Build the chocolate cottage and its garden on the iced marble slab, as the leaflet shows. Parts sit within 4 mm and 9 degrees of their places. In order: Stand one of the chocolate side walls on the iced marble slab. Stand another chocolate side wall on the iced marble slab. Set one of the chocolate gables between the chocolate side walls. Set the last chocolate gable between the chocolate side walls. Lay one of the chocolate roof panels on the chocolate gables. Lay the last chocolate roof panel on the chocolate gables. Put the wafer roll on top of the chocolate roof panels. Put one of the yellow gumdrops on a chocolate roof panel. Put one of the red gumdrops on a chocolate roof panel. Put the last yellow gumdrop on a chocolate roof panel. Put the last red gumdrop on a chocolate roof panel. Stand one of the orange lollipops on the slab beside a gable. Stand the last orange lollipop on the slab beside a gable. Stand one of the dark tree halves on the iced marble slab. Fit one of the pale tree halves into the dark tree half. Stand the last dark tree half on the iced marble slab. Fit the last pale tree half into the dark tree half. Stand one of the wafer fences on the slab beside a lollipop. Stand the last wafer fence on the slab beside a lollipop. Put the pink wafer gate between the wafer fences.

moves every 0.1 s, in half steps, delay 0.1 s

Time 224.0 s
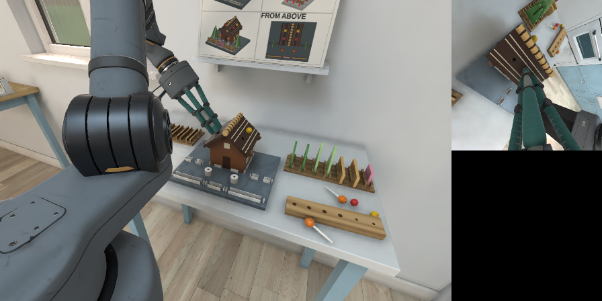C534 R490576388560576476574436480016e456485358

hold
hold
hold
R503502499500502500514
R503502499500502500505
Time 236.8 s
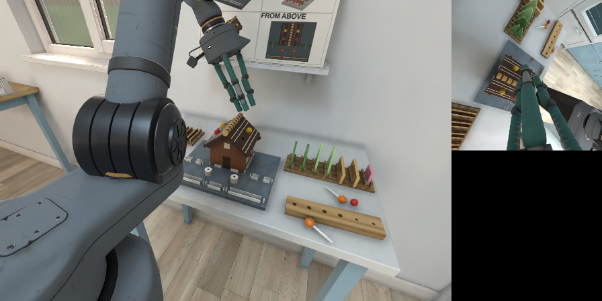C534 R514558387540587473572451451031e475480351

R587526443515528511500
R584528444515526511500
R585530447516526509500
R585532447516528509500
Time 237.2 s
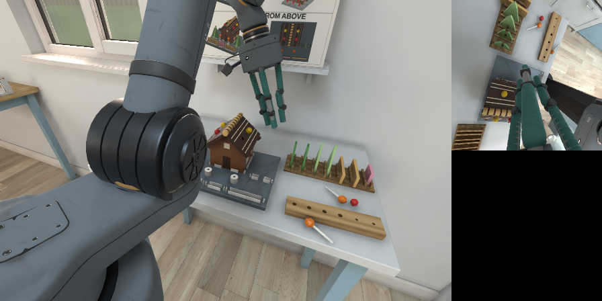C534 R533564375528593476563463432031e491477341

R585532447515528511500
R585534447515526511500
R585536447516526509500
R583538448516528509500
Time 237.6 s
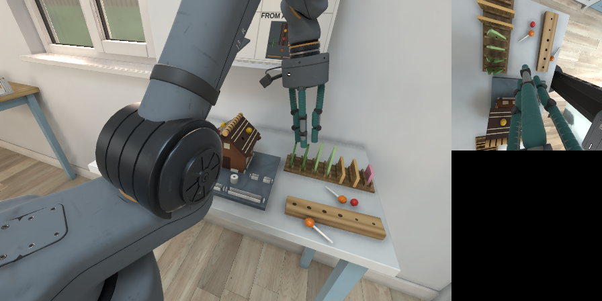C534 R552572363516597482549476416031e506479333

R583540448516528509500
R583544448516526509500
R579548451516526509500
R576556454517526507500
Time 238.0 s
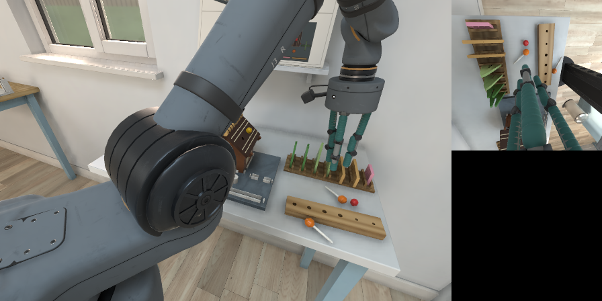C534 R570581352505599491531489406031e522484324

R570560458515526506500
R549558471511518505500
R529552484506510502500
R510534496
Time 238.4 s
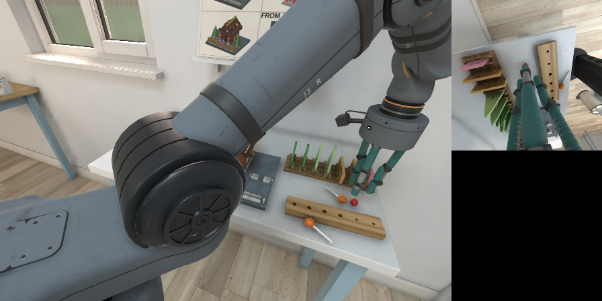C534 R583594344499600499515499401031e537494317

R504516500
R500508500
R500506500
hold
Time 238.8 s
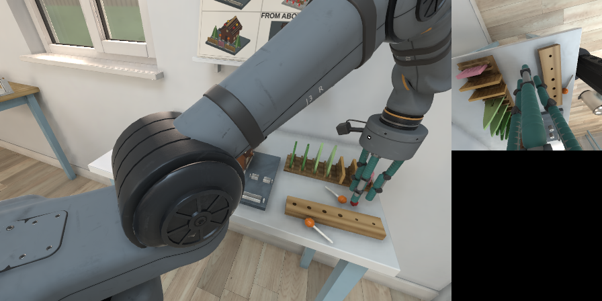C534 R584598343499600499515500401031e539497317

hold
hold
R498506499
R497512501
R499518502
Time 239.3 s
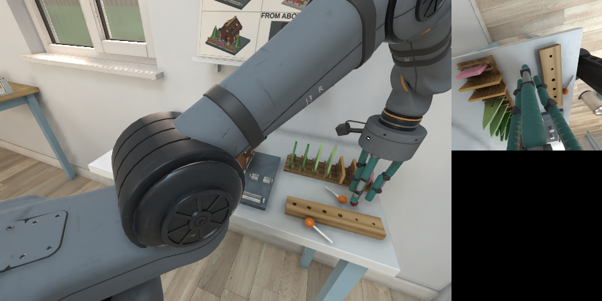C534 R584598343500600499515500401031e539497317

R500522500
R500522500
R500516500
R500510500
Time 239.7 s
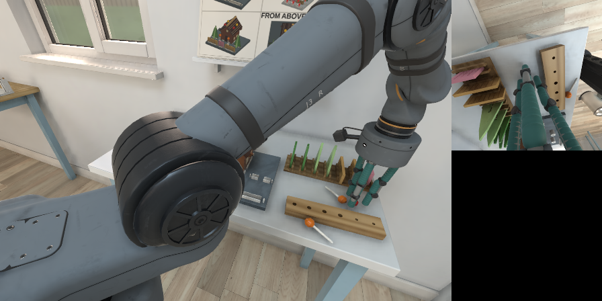C534 R584603344499600499515499401031e540499318

hold
R500500500
hold
R500500500502500501482
hold
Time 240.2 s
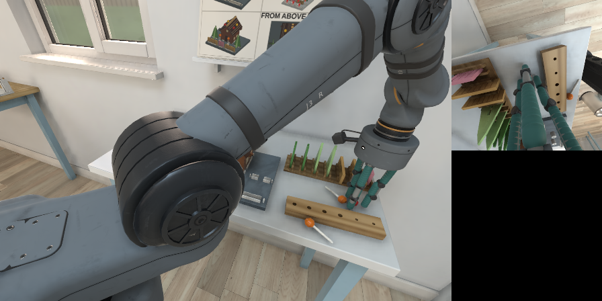C534 R584604344500600499515499401031e541500318

hold
hold
hold
hold
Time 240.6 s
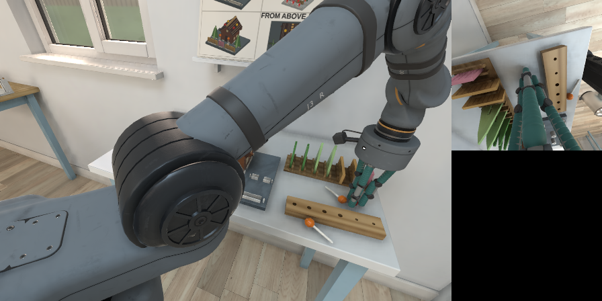C534 R584604344499600500515500401017e541500318

hold
R500500500500500500496
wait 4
R500486500
R497468501
R484444508503500508500
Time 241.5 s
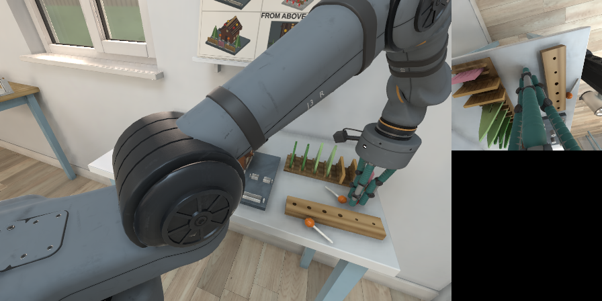C534 R584602344499600500515500401016e541499318

R465428516507500518500
R446426525508500523500
R429434535509500525500
R417440543509500525500
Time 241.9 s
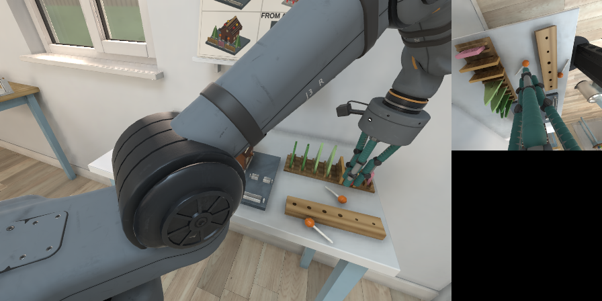C534 R575587348487599505514507401016e537494316

R412446545509500525500
R409452546511500526500
R406458547511500526500
R404462548509500525500
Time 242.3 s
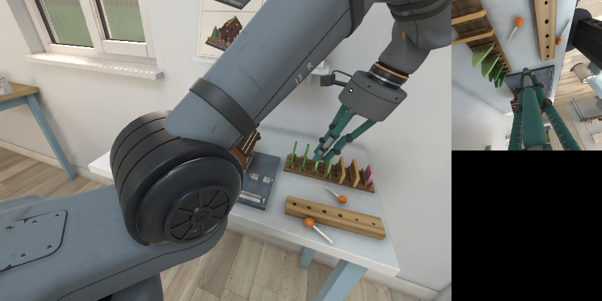C534 R557576357470595513512517402016e532488317

R404464548509500525500e482490507
R404470548511500526500
R404478547511500526500
R404492548511500526500
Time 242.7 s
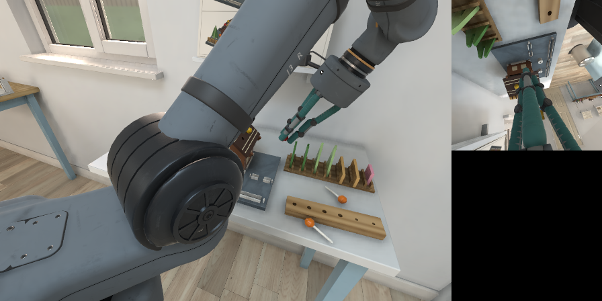C534 R536568368454586519507525404016e527485319

R406506547510500524500
R429522535507500518500
R455530520504500510500
R478524510502500505500
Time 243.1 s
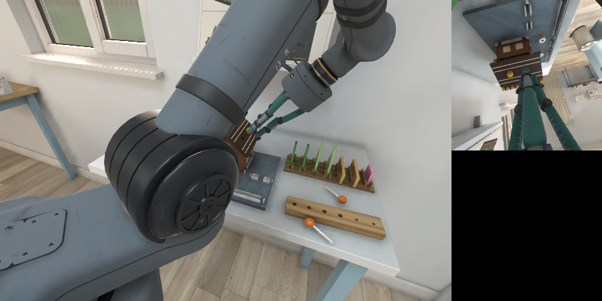C534 R518571376441577524503532405016e523485323

R490514504
R495506502
R497504501
hold
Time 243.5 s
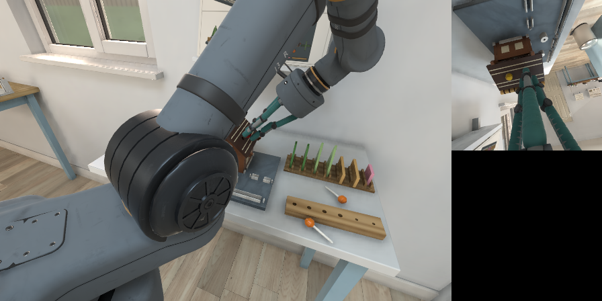C534 R515573377440576524503532405016e523486325

R500502500
hold
hold
R496504500
R494508500
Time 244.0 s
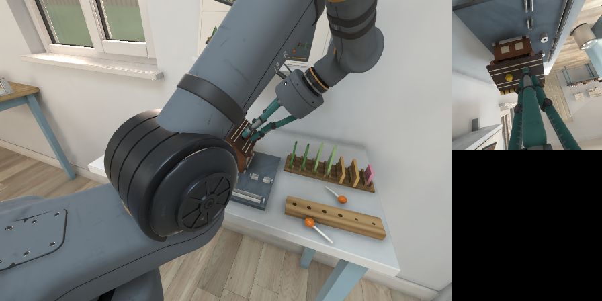C534 R515574377440576524503532405016e523486325

R493506501
R495504502
R495506502
R495508502
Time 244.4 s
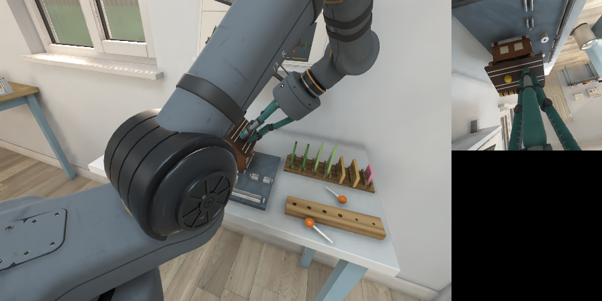C534 R514575378440576524503532405016e523486326

R495508502
hold
R497502501
hold
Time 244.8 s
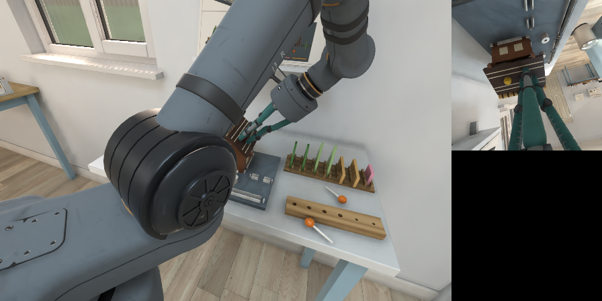C534 R513577378440576524503532405016e523486327

hold
R500502500498500499515
R500502500498500499505
hold
R500500500
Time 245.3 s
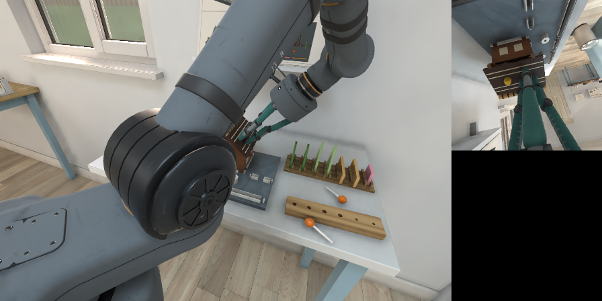C534 R513577378440577524503532405020e522486327

hold
hold
R508488497500500500511
R519476491501498498500
R533462477501492492500
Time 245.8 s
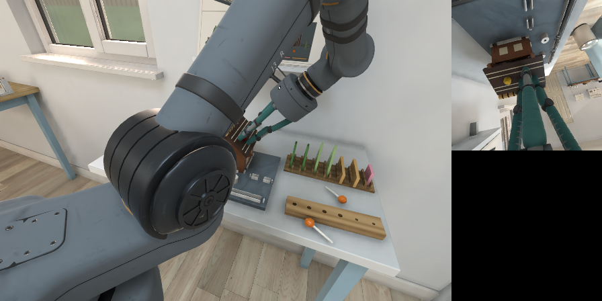C534 R513576378440577524503532405022e522486326

R544456462501484483500
R552470439499478476500
R558490418498476473500
R560510408498474473500
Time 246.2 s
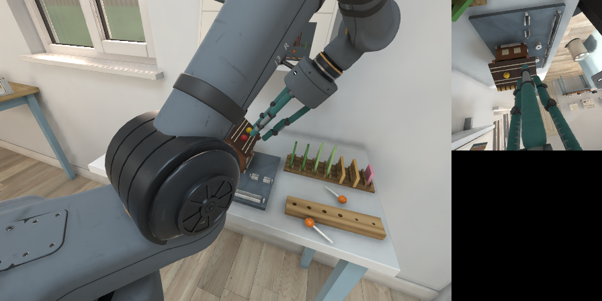C534 R524568367450585517520531407032e521480318

R557526407498474473500
R551534409498474473500
R549538410498474473500
R548546412498474473500
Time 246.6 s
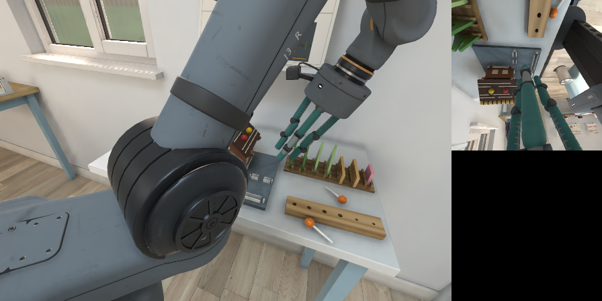C534 R537574347465593509543524413032e520476308

R546552415497474471500
R543562425497474471500
R536570435498476473500
R523568455498482480500
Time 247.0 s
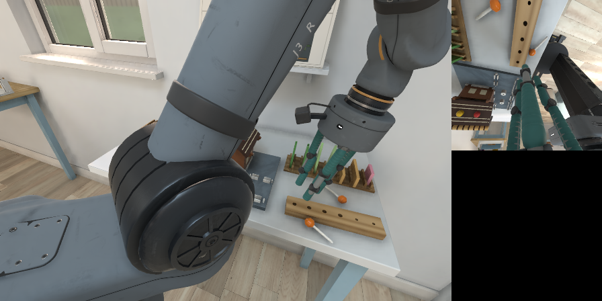C534 R546585331482598504561514422032e520475303

R511558479500488485500
R503536493499494491500
R501518498
R500508500
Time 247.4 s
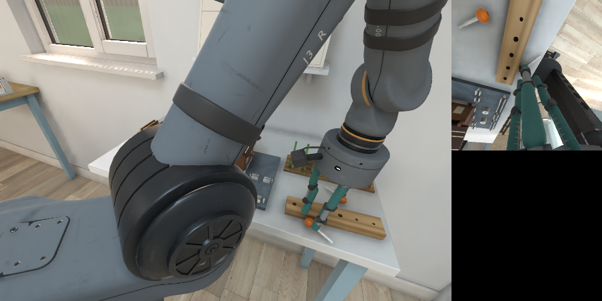C534 R549597324493600503570507429032e523476303

R500506500
R499504502
hold
hold
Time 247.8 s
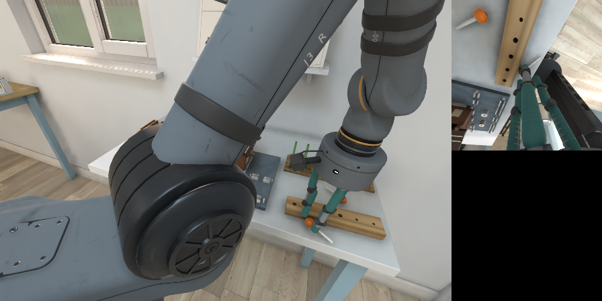C534 R549598324493600503570507429033e524477304

hold
R500506500502500501500
R498514499501502503500
R498520499501502503500
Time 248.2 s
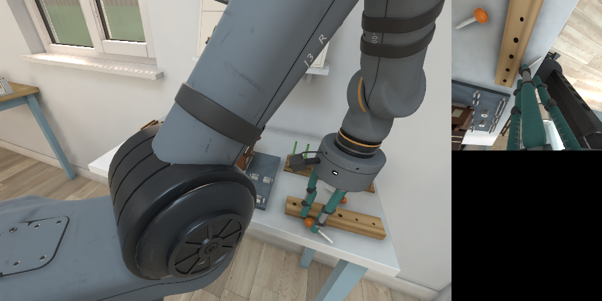C534 R549599324493600503569507428032e524477304

R499522502
R498522499
R497518501
R500510500
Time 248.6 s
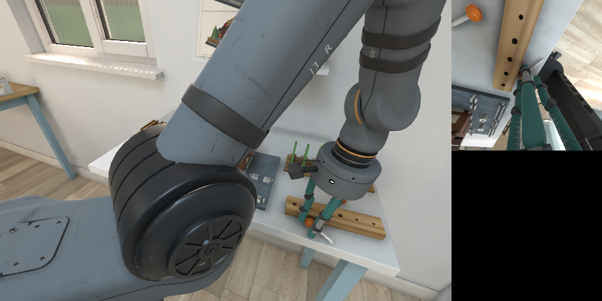C534 R548604324492600503569508428032e528480305

hold
R500500500
hold
R500500500500500500490
R500500500
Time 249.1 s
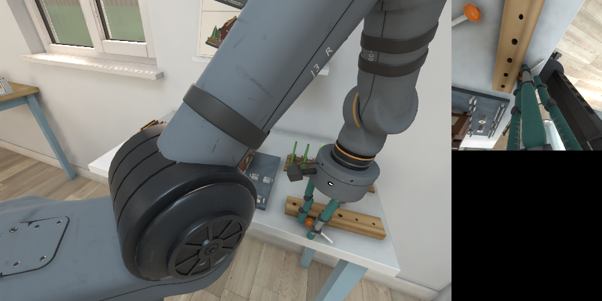C534 R548605325492600504569508428033e528481306

hold
hold
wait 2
R500500500500500500496
hold
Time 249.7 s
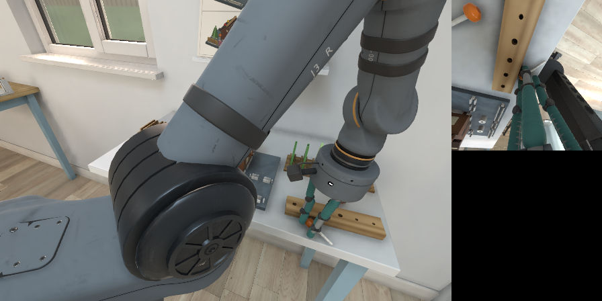C534 R548605325492600503569508428025e528481306

hold
hold
hold
R500490500
R500476500
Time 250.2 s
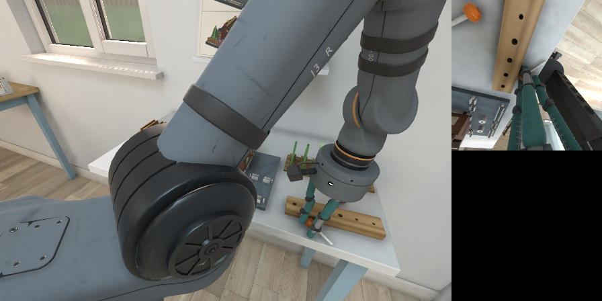C534 R548605325492600503569508428025e528481306

R500462504
R503454514
R510460543
R515474572
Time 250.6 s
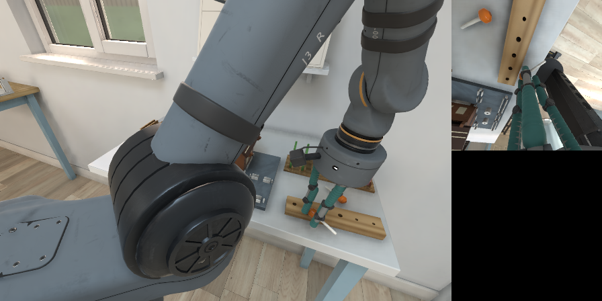C534 R549596327492600504569508428025e523477304

R517494588
R518510590
R512526579
R506536563
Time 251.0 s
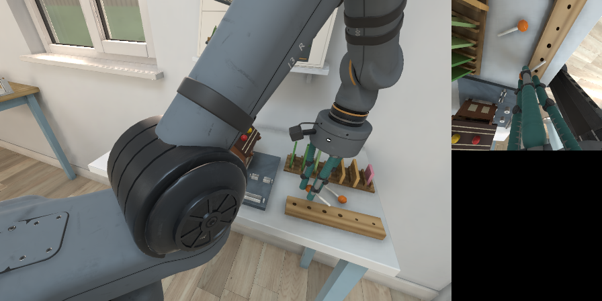C534 R553597347491600502569508428025e525483318

R500534537
R497526512
R498514499
hold
